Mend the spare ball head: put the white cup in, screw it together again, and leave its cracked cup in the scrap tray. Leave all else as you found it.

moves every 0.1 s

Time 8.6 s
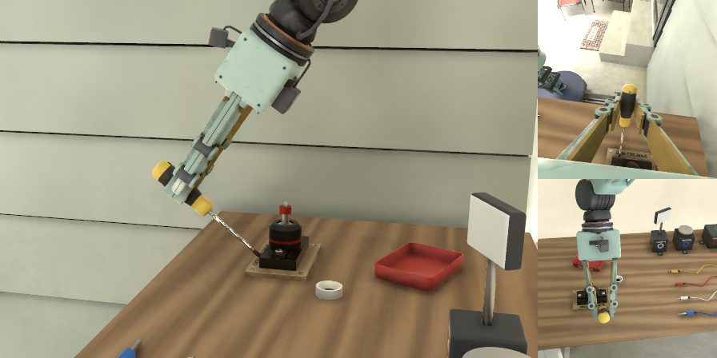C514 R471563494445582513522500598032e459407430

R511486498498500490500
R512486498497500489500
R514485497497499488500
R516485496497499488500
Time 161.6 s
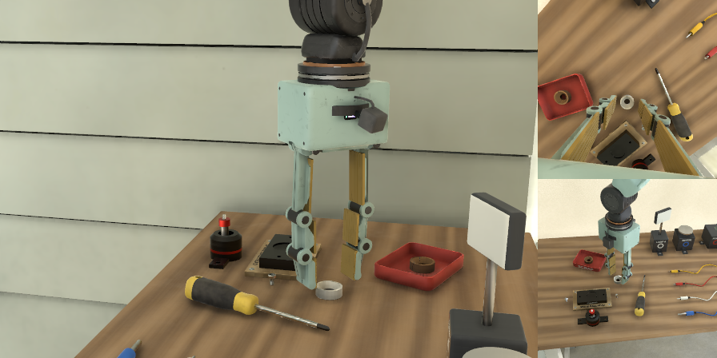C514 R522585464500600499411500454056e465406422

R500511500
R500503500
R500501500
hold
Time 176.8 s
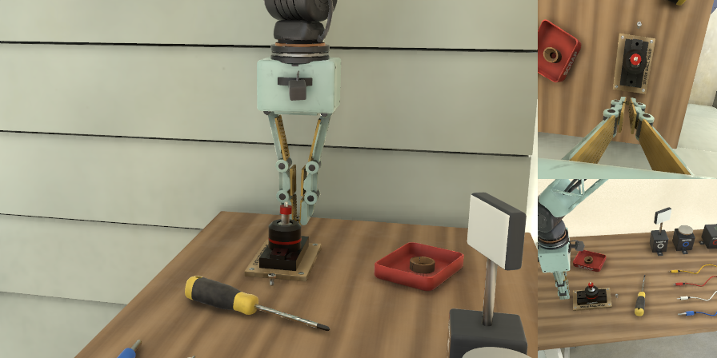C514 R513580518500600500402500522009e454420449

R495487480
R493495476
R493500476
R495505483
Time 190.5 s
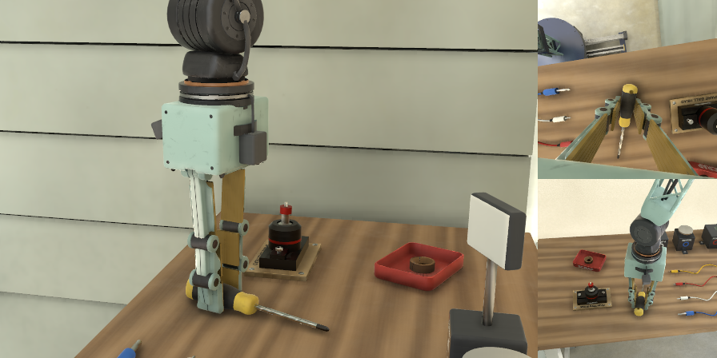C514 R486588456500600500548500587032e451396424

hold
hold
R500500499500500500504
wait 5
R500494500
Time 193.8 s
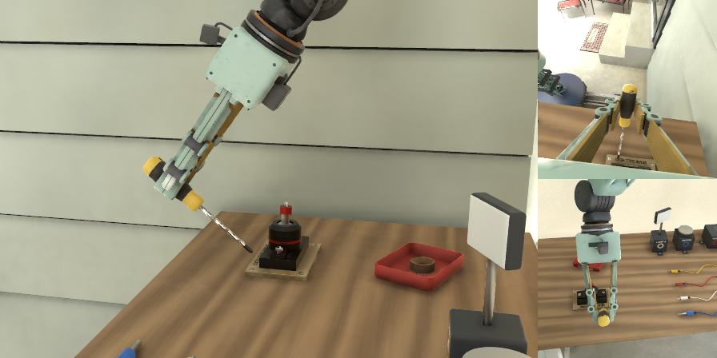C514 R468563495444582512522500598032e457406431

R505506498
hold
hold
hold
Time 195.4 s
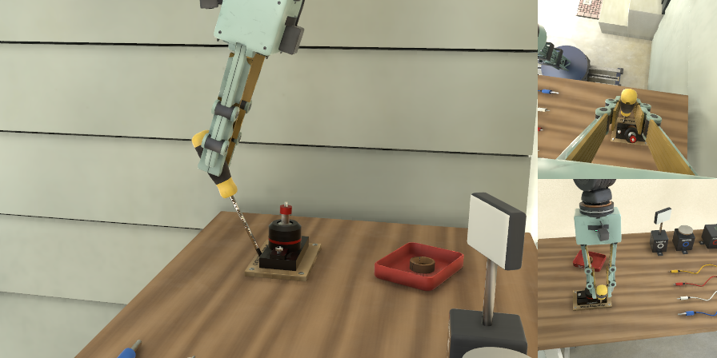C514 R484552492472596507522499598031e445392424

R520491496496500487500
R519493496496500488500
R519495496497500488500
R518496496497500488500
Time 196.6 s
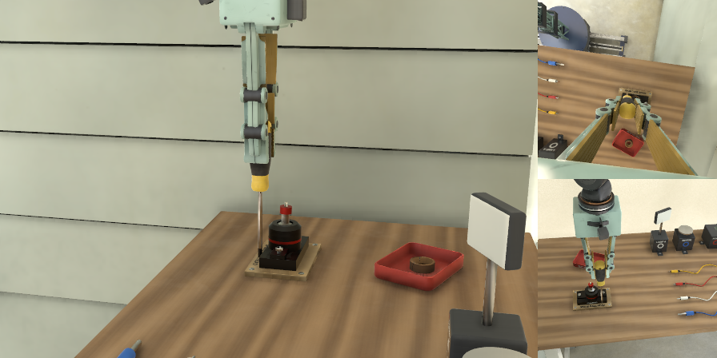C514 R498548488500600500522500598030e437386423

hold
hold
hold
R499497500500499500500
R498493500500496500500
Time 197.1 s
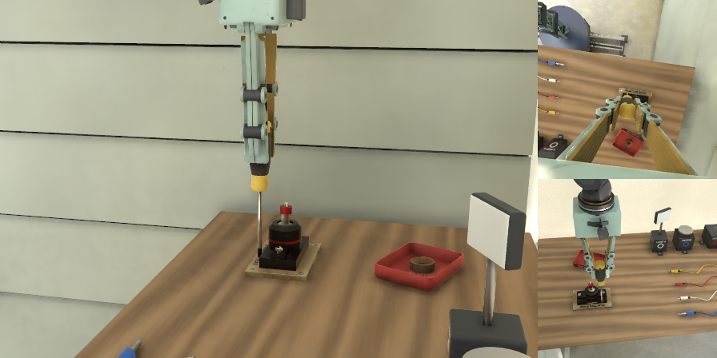C514 R498548488500600500521500598030e437386423

R497489500500488500500
R497487500500480500500
R498488499500471500500
R500490498500465501500
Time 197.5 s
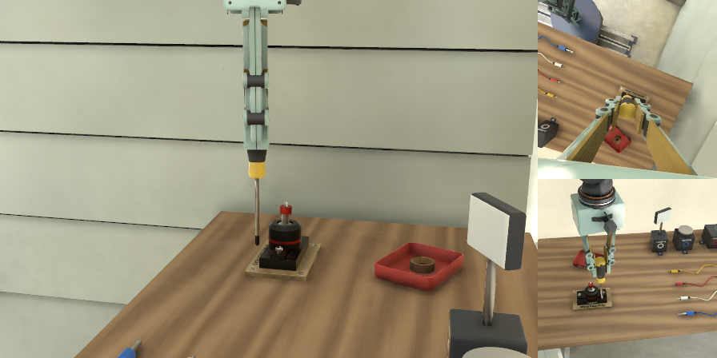C514 R497543488501600500499500600030e434383421

R501491498500462501500
R501490498500461500500
R501491498500462500500
R503493498499462500500
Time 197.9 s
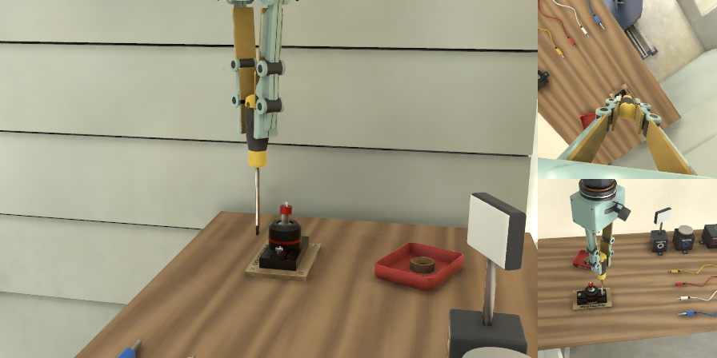C514 R497539487500600501439500579030e434382419

R505496497499461500500
R507498497500461500500
R508499497500462500500
R509500496500462500500
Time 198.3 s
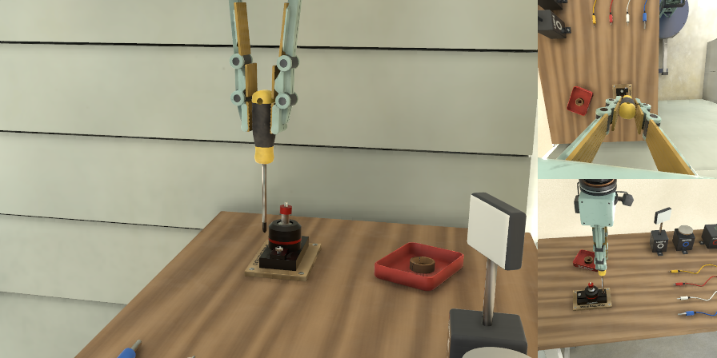C514 R500537486500600500405500532030e435382418

R509500496500461499500
R509500496500461499500
R508500497500461499500
R506502498500461500500
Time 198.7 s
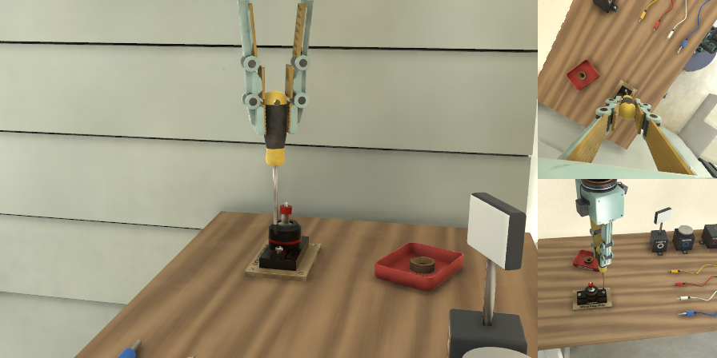C514 R504538485500600500404500473030e437383418

R503503498500461500500
R502505499500462500500
R501505500500464499500
R500504500500467500500
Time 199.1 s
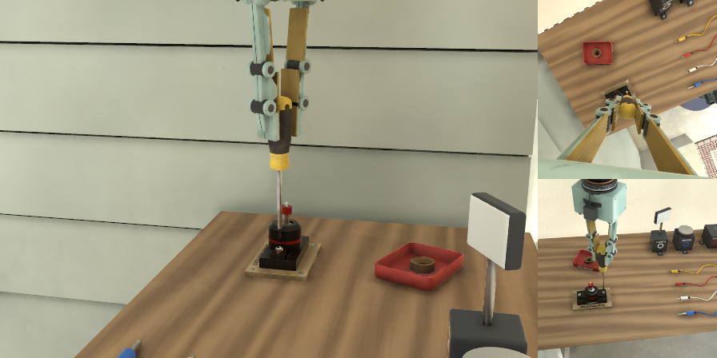C514 R505539484500600500429500430030e438383418

R499503500500475500500
R500502500500484500500
R500501500500492500500
R500500500500497500500
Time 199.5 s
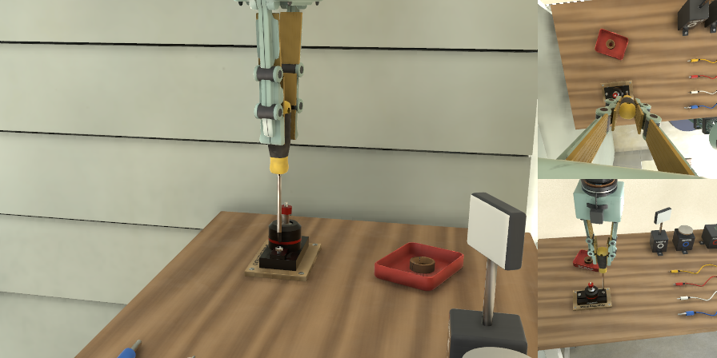C514 R505541484500600500456500410030e438384418

hold
hold
R500503500
R500506500
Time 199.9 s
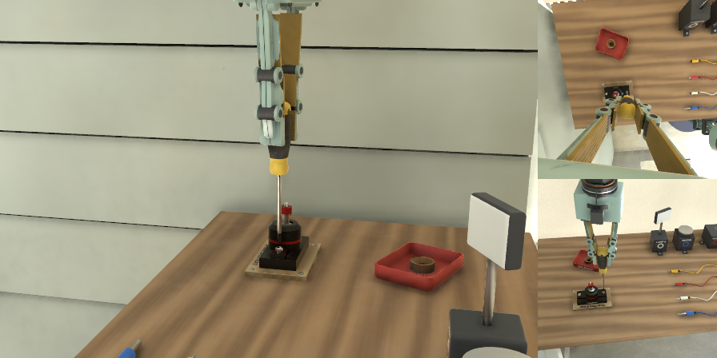C514 R505541484500600500457500410030e439384419

R500507500
R500506500
hold
hold
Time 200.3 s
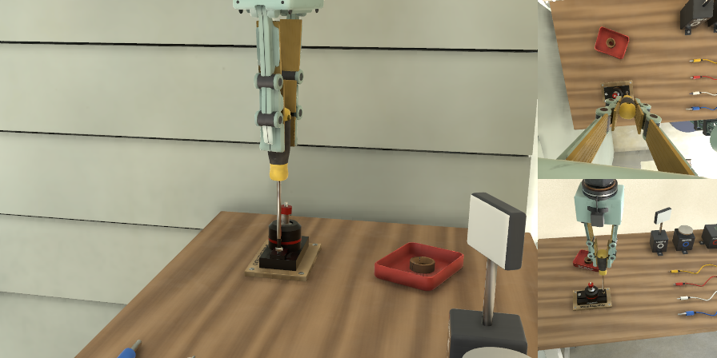C514 R505543484500600500457500410030e439385419

R500502500500517500500
R500502500500534500500
R500502500500540500500
R500502500500540500500
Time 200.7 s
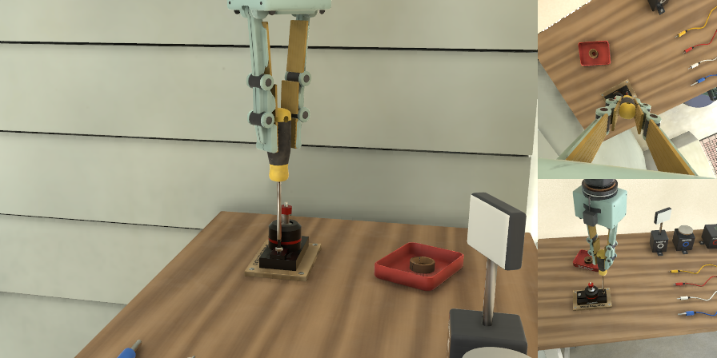C514 R505543484500600500421500439030e439385419

R500501500500540500500
R500501500500541500500
R500501500500541500500
R500501500500540500500
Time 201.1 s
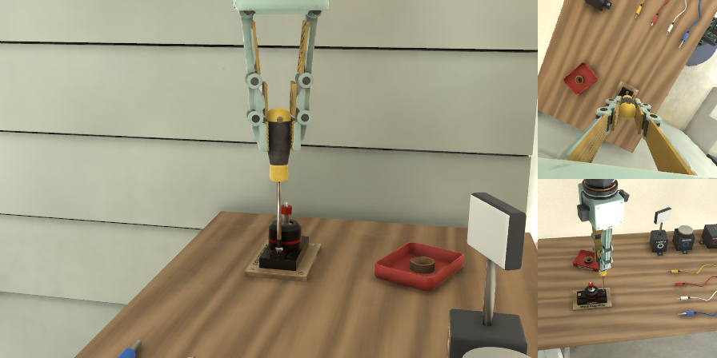C514 R505543484500600501401500488030e439385419

R500501500499541500500
R501501501499540501500
R500501500500540500500
R500501500500540500500
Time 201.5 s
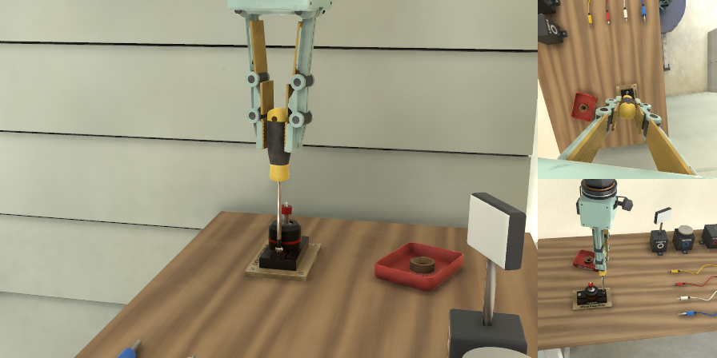C514 R505543484500600501416500554030e439385419

R500501500500541500500
R501501500499540501500
R500501500500540500500
R500501500500540500500
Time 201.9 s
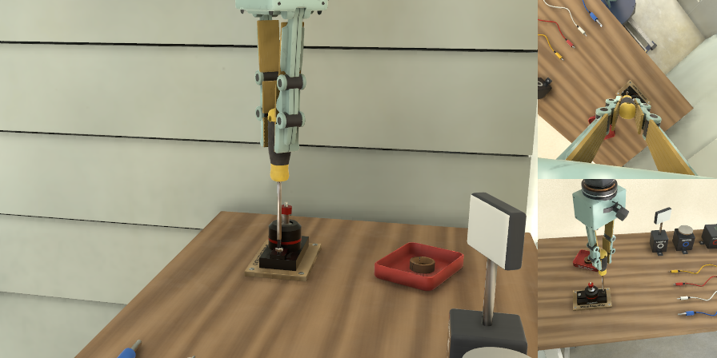C514 R505543485501600501463500593030e439385419

R500501500500540500500
R501501500500540501500
R500501500500540500500
R501501500500541500500
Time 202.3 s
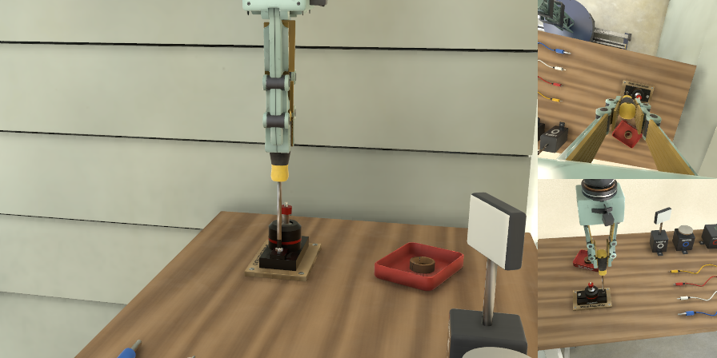C514 R505543485500600500523499597030e439385419

R500501500500540501500
R501501500500540501500
R500501500500540500500
R500501500500540500500
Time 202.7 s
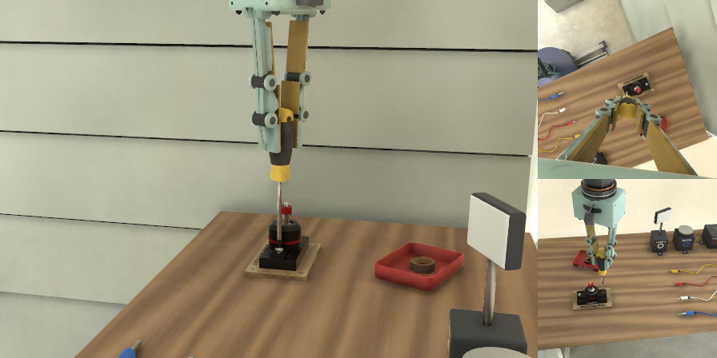C514 R505543485500600500574500567030e440385419

R500501499500540500500
R501501499500540501500
R500501500500540500500
R500501500500540500500
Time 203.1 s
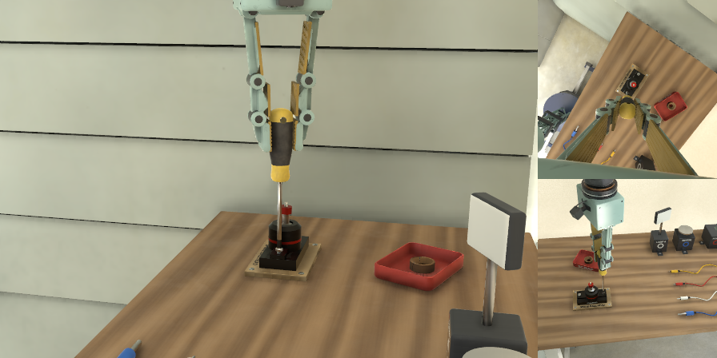C514 R505543484500600500599500512030e440385419

R500501500500541500500
R500501500500541501500
R500500500500535500500
R500497500500519500500
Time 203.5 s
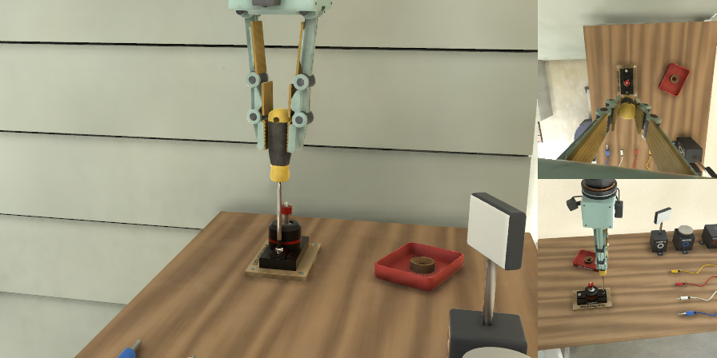C514 R505543484500600500591500459030e440385419

R500494500500501500500
R501495500500480500500
R500498500500466500500
R500500500500460500500
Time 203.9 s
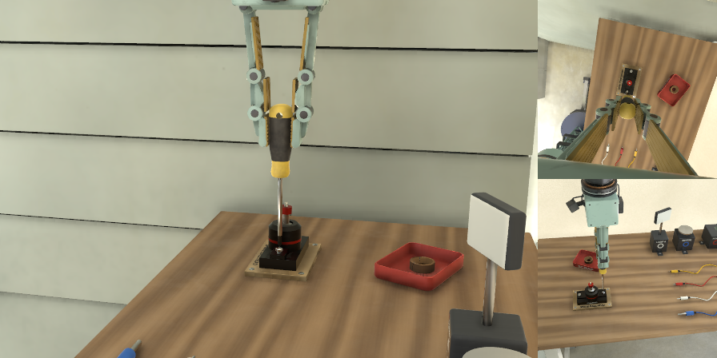C514 R505542484500600500600500492030e439385419

R500500500500460500500
R500500500500461500500
R500500501500460500500
R500499501500460500500
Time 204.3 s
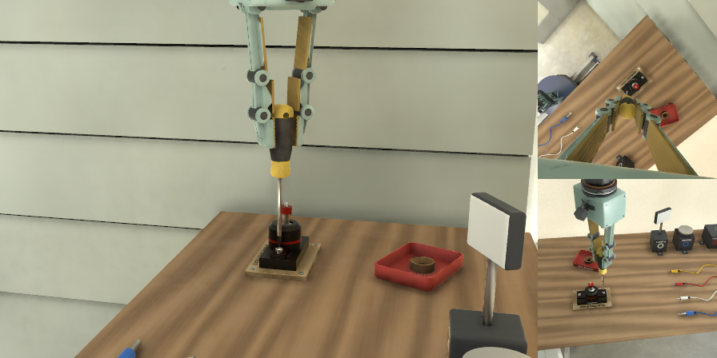C514 R505542485500600500586500550030e439385419

R500499500500460500500
R499500500500460500500
R499500500500460500500
R500500500500460500500
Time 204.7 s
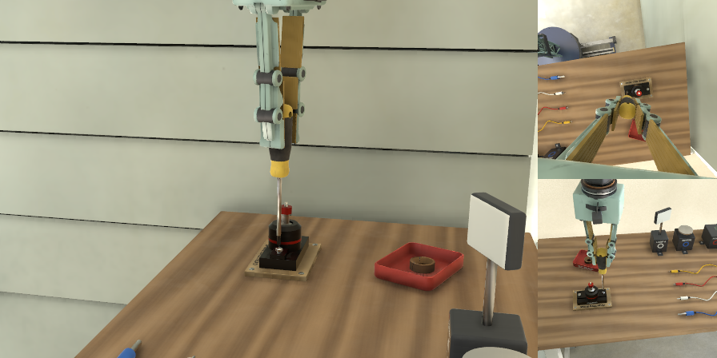C514 R505542485500600500549500587030e439385419

R500500500500460500500
R500500500500460500500
R499500500500460500500
R499500500500460500500
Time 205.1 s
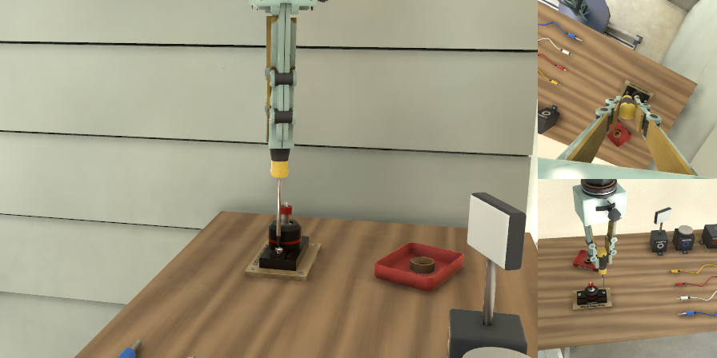C514 R505542485500600500483500598030e439385419

R500500500500460500500
R500499500500460500500
R500499500500460500500
R500500500500460499500
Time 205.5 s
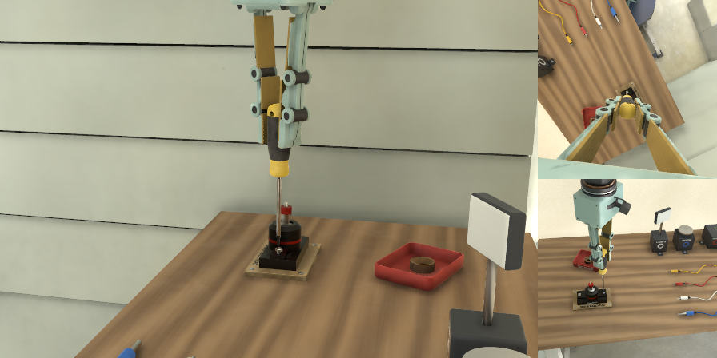C514 R505542485499600500435499576030e439385419

R500500500500460499500
R499500499500460500500
R500499499500460500500
R500500500500460500500
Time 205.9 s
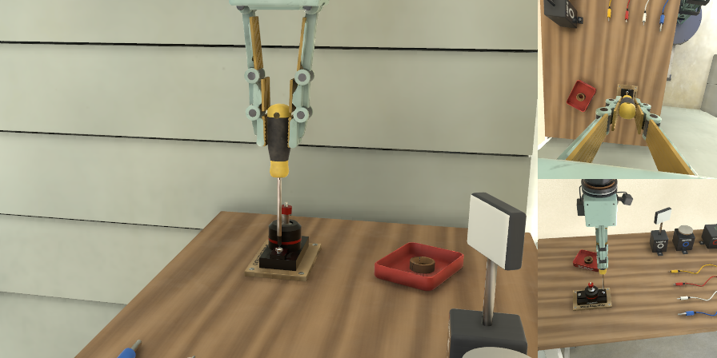C514 R505542484500600500402500517030e439384419

R500500500500460500500
R500500500500460500500
R500500499500460500500
R500499499500460500500
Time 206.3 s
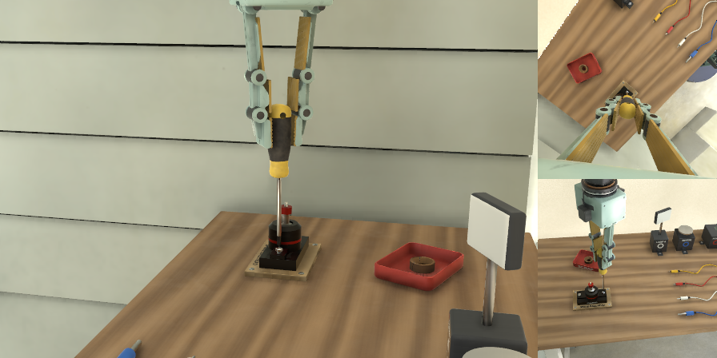C514 R505542484500600500409500458030e439384419

R500500500500460500500
R500500500500460500500
R500500500500459500500
R500501500500467500500
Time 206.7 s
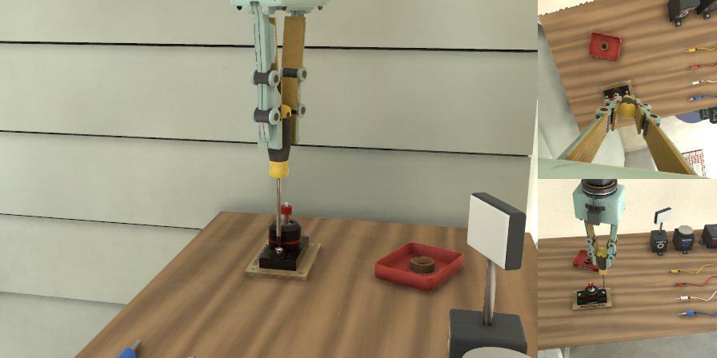C514 R505542484500600500450500414030e439385419

R500504500500484500500
R500506500500496500500
hold
R500501500500500500500
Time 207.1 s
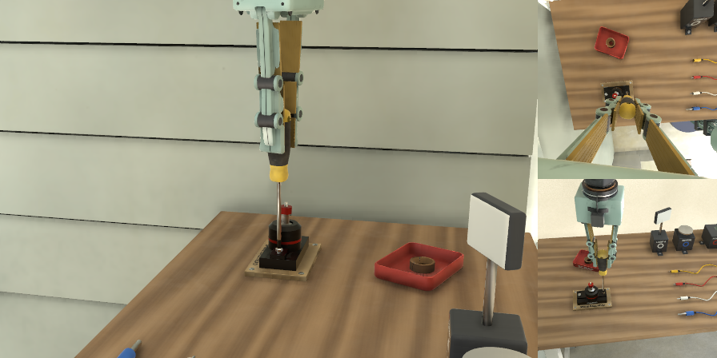C514 R505543484500600500457500410030e439385419

hold
hold
R500501500500517500500
R500501500500534500500
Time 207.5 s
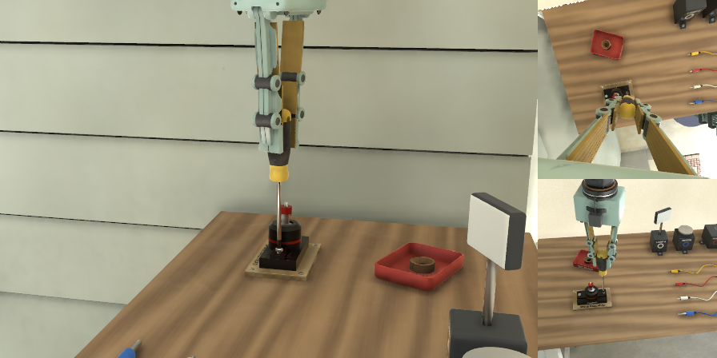C514 R505543484500600500449500414030e439385419

R500501500500541500500
R500501500500541500500
R500502500500541500500
R500502501500541500500
